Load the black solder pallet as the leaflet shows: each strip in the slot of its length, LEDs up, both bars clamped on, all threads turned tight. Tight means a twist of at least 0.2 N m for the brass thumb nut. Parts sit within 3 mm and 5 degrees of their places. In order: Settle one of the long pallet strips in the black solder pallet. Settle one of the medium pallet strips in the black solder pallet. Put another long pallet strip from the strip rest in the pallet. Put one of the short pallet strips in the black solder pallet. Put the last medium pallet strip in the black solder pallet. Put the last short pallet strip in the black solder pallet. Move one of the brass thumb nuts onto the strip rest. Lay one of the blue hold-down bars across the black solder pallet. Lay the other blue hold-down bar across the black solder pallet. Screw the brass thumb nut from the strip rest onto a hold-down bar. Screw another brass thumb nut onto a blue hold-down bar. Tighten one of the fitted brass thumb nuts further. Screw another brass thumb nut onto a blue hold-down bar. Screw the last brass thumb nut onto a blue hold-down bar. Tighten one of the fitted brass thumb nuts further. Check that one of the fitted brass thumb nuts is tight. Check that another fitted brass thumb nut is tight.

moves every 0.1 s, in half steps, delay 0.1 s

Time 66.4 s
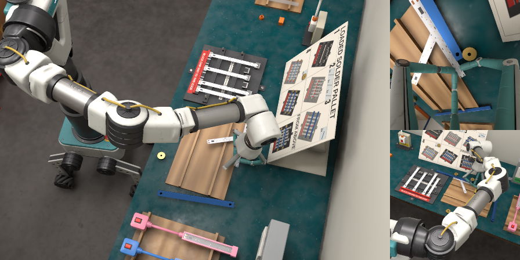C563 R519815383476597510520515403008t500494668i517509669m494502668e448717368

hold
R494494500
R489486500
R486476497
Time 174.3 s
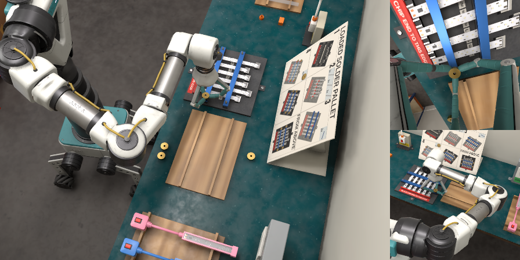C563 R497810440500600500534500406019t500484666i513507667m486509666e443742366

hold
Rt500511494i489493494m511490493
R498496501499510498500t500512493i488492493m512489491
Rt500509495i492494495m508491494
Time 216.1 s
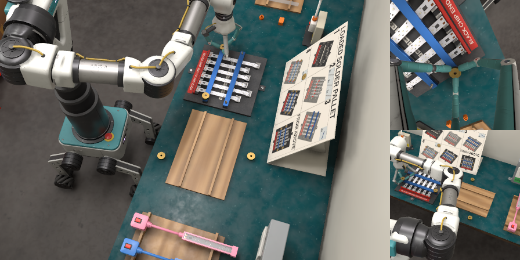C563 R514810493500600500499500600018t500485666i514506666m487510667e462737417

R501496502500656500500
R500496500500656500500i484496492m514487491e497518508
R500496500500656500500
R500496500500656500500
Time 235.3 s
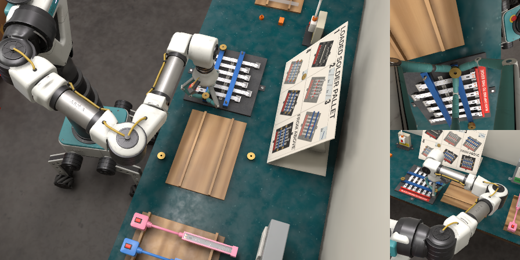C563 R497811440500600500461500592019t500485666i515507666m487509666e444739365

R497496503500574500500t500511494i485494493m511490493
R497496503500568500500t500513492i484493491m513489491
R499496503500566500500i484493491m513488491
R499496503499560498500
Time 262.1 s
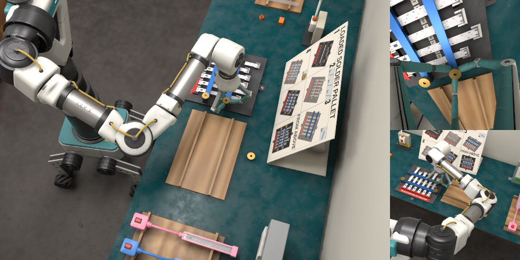C563 R515811434500600501529501404019t500485666i513507666m485508666e445754376

R496496502498608501500
hold
R496496502t500509495i487496493m513492492
Rt500510494i485496492m515491491
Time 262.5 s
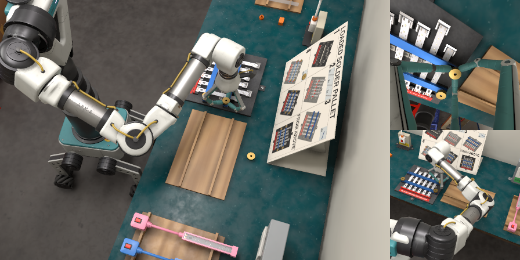C563 R515811434499600500465500406019t500485666i513508666m486508666e445758378

Rt500511494i484495492
hold
Rt500508496i488496494m512493494
R496496502499496498500t500503498i496499498m504497498
R496496502499484498500t500499500i500500501m500500501
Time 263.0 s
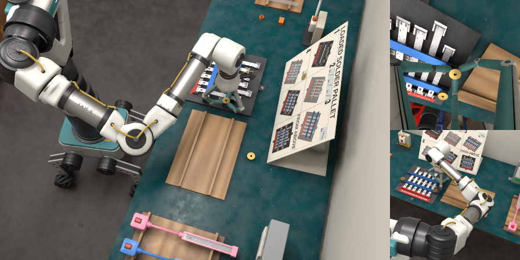C563 R515811434499600500461500408019t500485666i513508666m486508667e445758378

R496494502500446500500t500499500i500501500m499500500
R498492501500402500500t500499500i501501500m499501500e505472485
R498492501500370500500t500498499i501501499m498501499e505466481
R498492501502354499500t500497499i502501499m498502499e505464481
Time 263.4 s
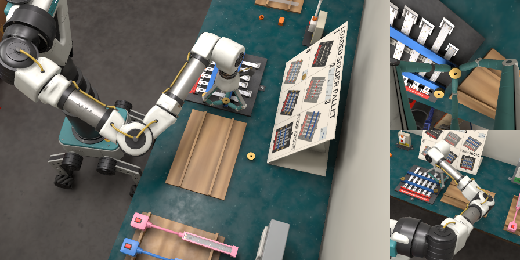C563 R514810434499600500483500401023t500482666i515509668m484509668e445756378

R497496503502350499500e504468483
R499496503500348500500t500499500
R499498503500346500500t500500501i502501500
R499496503500346500500t500499502m499500501
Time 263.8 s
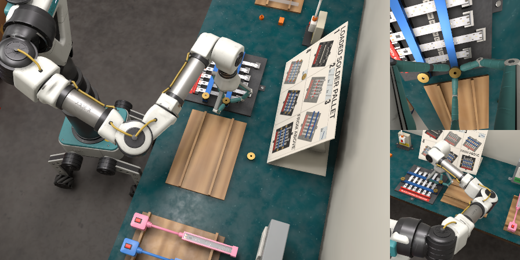C563 R514810434500600500560500420028t500480665i517510667m482511667e446751375

R498496501500346500500i501500501
R496496502500346500500e504472490
R499496503500346500500
R498498501500346500500
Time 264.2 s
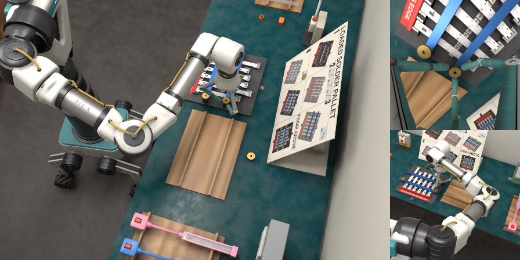C563 R514809434500600500600500491031t500479667i519511667m481511668e446747373

R498496501500346500500
R498498501500346500500e501476493
R498496501500346500500
R499496503500346500500
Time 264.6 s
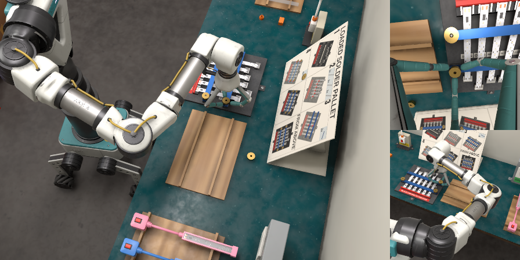C563 R514809434500600500573500569030t500479667i519511668m481511668e447743372

R499498503499346498500
R499498503499346498500e502478495
R497496503499346498500
R496496502498346501500
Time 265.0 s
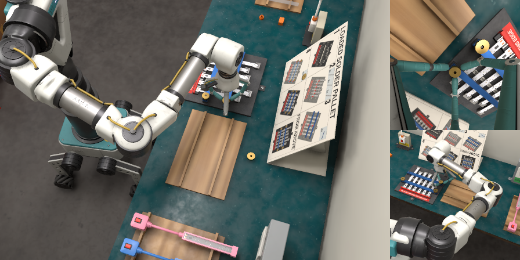C563 R515809434500600500497500600030t500479667i519511668m481511668e447740371

R496496502498344501500
R498498501500344500500
R499498503500346500500e500486496
R499496503499346498500
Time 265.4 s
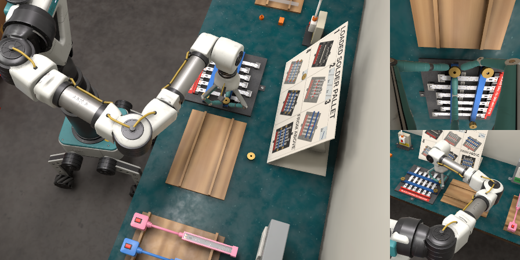C563 R514809434500600500423500564030t500479667i519511668m481511668e448737371

R498496501499346498500
R498496501499346498500e501484497
R496500502500346500500
R496502502500354500500
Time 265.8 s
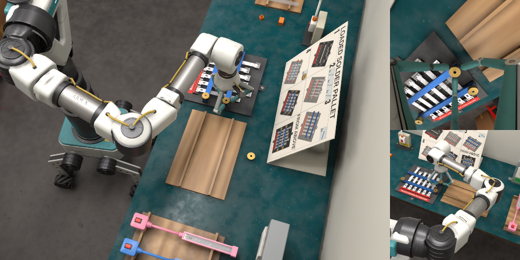C563 R514809434500600500401500485030t500479667i519511668m481511668e448734370

R497502503500392500500
R499500503
hold
R499498503499490498500
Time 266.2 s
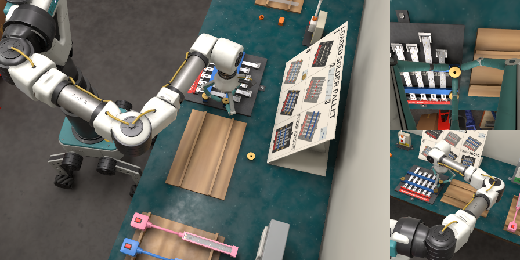C563 R514810434500600500430500428030t500479667i519511668m481511668e448733370

hold
hold
R498498501500504500500t500503500i497499500m503499500
R498498501500516500500t500505500i496498500m505498500
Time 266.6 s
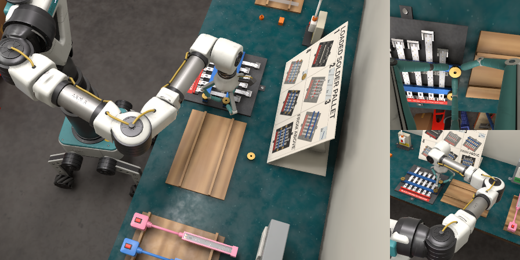C563 R514810434501600500433501425030t500479667i519511668m481511668e448733370

R498498501500554500500t500505500i496497500e503498501
R499498503500596500500t500501500i496497500m504497500
R499498503500630500500i499500499m501499499
R498498501500646500500t500506496i493497496m506496496
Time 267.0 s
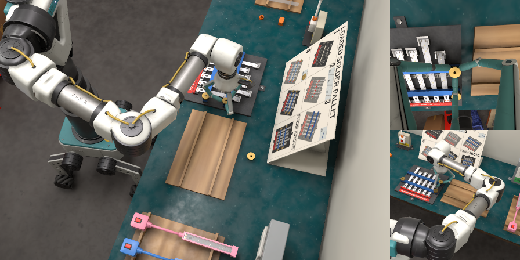C563 R514810434501600500418501443022t500482668i515508668m485509668e448733370

R499498503500652500500t500512493i488494492m512492492
R498498501500654500500t500515491i484491490m515490490
R498496501500654500500t500514492e499512503
R498496501502654499500t500513493i486491492m514490492
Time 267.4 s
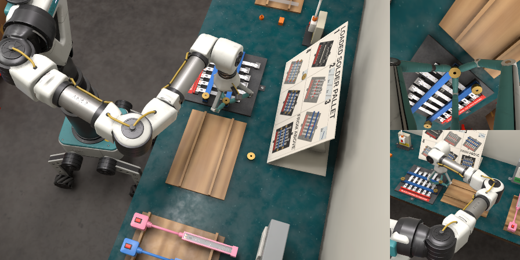C563 R514810434500600500402501520019t500484666i513508666m487509666e448736370

R498496501502654499500i487491492
R498496501502654499500
R498496501500654500500
R498496501500654500500e497516503
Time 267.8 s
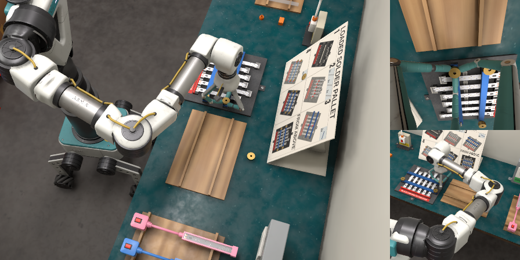C563 R514810434501600500450500586019t500484666i513508666m487509666e447738370

R496496502500656500500
R496496502502656499500
R496496502502654499500
R496496502502654499500m514489491e497520503
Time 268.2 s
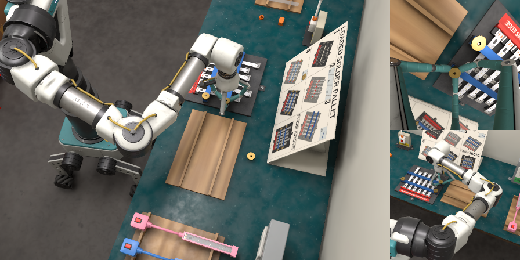C563 R514810434501600500531500595019t500484666i513508666m487509667e447741371

R496496502502654499500
R496496502502654499500
R496496502502654499500
R496496502500654500500e497524508
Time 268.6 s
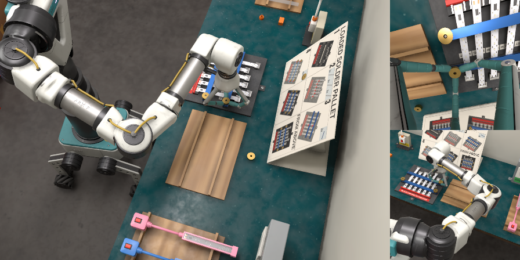C563 R515810434501600500592499540019t500484666i513509666m487509666e446745372

R496496502500656500500
R496496502500656500500
R496496502502654499500
R497496503502654499500e494528511
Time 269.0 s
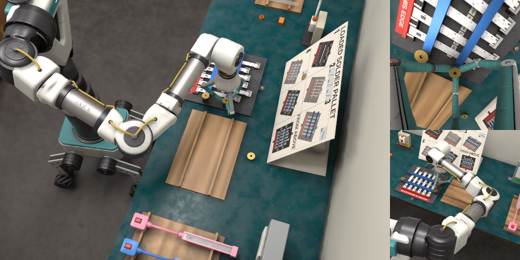C563 R515810434500600500590500457019t500484666i513509666m487509666e446749374

R497496503502654499500
R497496503500654500500
R497496503500654500500i487490492m513488491
R497496503500648500500e495530515
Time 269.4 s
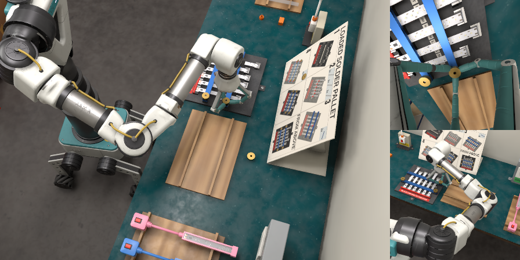C563 R514810434500600500528500404019t500484666i513508666m487509666e445754376

R497496503500608500500
R497496503499562498500
hold
hold
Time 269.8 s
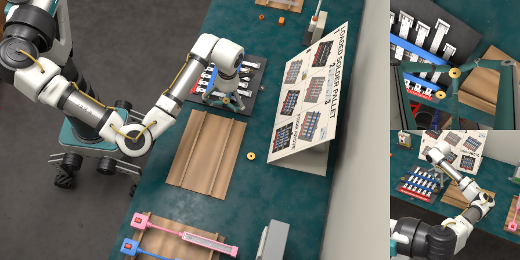C563 R514810434500600500465500406019t500484666i513508666m487509666e444758378

hold
hold
R497496503500496500500t500509495i490492494m510491493
R497496503500486500500t500503498i496497498m504497498
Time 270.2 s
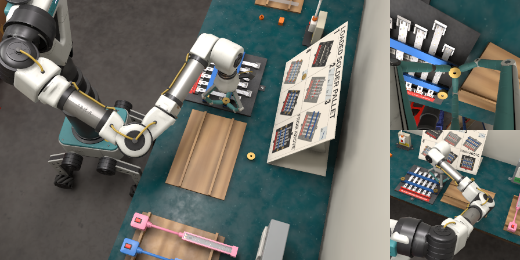C563 R514810434501600500461500408019t500484666i513508666m487509666e444758378

R497494503500446500500t500499500i500500501m500500501
R497490503500404500500t500499500i501500500m499501500
R499492503498370501500t500498500i501500500m499501500
R499494503498354501500t500498500i501500499m498501499e506464484
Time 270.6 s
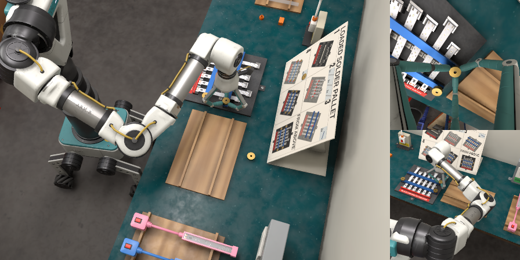C563 R514810434500600500492500400023t500482667i515510668m486509667e445757377

R499496503499348498500t500497500i502500499m497501500
R498496501500346500500t500499500i502500499m498501500
R498496501500346500500m499501500
R498498501500346500500e505468487
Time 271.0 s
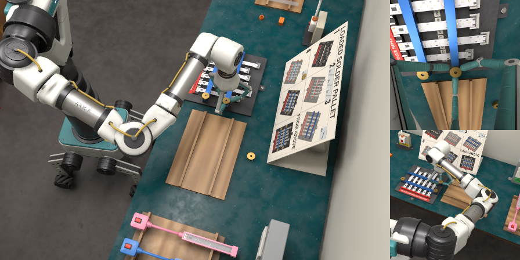C563 R514809434500600500568500427028t500479667i517510667m483510667e446752375

R499498503500346500500i501501500m499501500
R498498501500346500500t500499500m499500500
R499496503500346500500t500499501
R498498501500346500500
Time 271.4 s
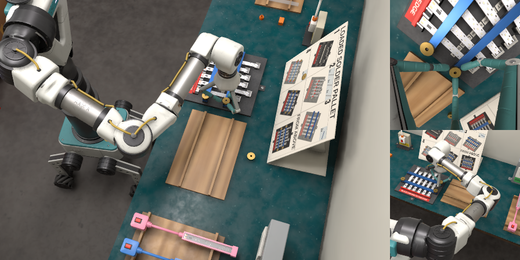C563 R514809434500600500600500502030t500479667i518511667m482511667e446747373

R498496501499346498500m499500501e503472492
R498498501499346498500m499500500
R498496501499346498500m499500500
R499496503498346501500
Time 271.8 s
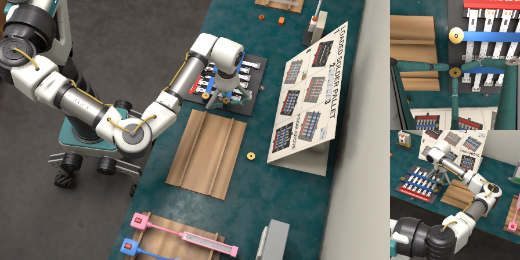C563 R514809434500600500565499576031t500479667i518511667m481511667e447743372

R499498503498344501500
R499496503498344501500
R499496503500346500500e503478497
R499498503500346500500
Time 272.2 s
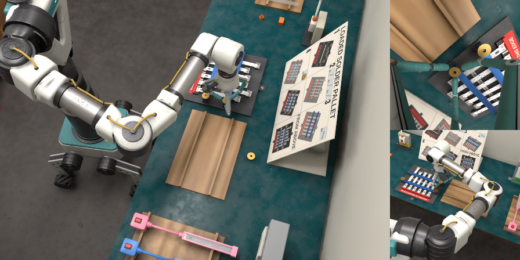C563 R514809434500600500486500599031t500479667i518511667m481511667e447740371

R499498503500346500500
R499496503500346500500
R499498503500346500500
R498496501500344500500e503482497
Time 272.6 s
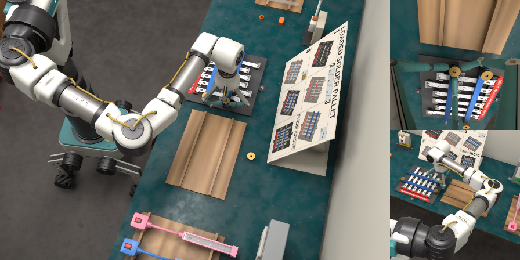C563 R514809434500600500417500555031t500479667i518511667m481511667e448737371

R498496501500344500500
R498496501500344500500
R497500503500346500500
R499502503500354500500e502488499
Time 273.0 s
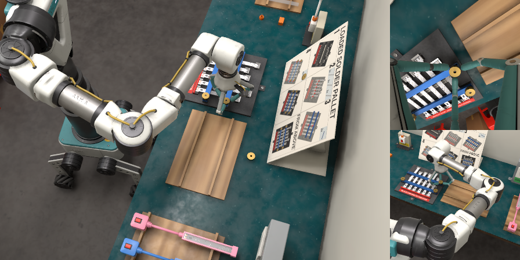C563 R514809434499600500404499473031t500479667i518511667m481511667e448734371

R499502503500392500500
hold
hold
hold
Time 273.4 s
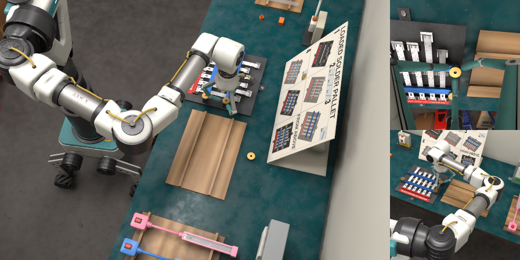C563 R514809434499600500432499427031t500479667i518511667m481511667e449733371

hold
hold
R498498501500504500500t500503500i498498500m502499500
R498498501500514500500t500505500i496497500m504498500
R498498501500554500500t500505500m504498500
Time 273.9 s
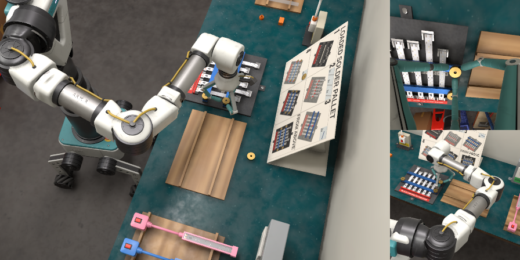C563 R514810434499600500433500425029t500479667i518511667m481511667e449733371

R499498503500596500500t500505500i496498500m504498500
R497500503500630500500t500499500i501501500m504498500
R497498503499644498500t500503498i496498498m503497498e498512501
R498498501497652499500t500509494i490494494m508494494
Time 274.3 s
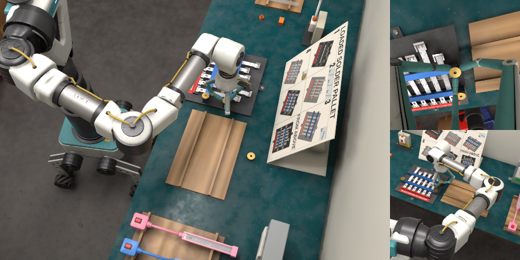C563 R514810434499600500409500458022t500483668i516509668m486509668e448734371

R498498501498654501500t500514491i485491491m512491491
R498498501500654500500t500514491i485491491m513490491
R498496501500654500500t500514492
R498496501500654500500t500513493i487491492e498514501
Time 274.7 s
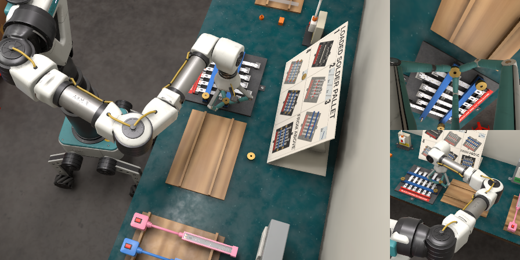C563 R514810434499600500408500539019t500484666i513508666m487509666e448737371

R497496503500656500500
R497496503500656500500
R496496502500654500500
R496496502498654501500
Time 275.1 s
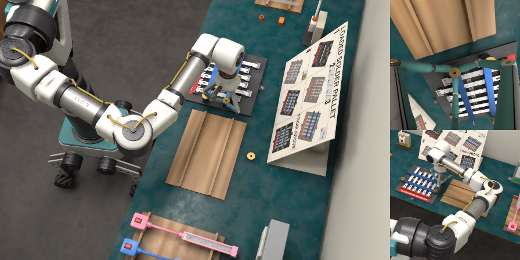C563 R514810434500600500469500595019t500484666i513509666m487509666e448739371

R496496502498654501500e498516505
R497496503500656500500
R496496502499656498500
R496496502499654498500
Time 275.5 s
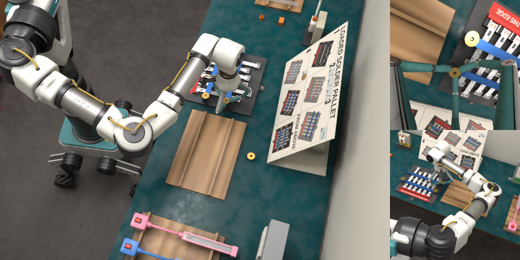C563 R514810434499600500550500587019t500484666i513509666m487509666e447742372

R497496503500654500500i488489492m512489492e496522506
R497496503500654500500
R497496503500654500500
R497496503498654501500
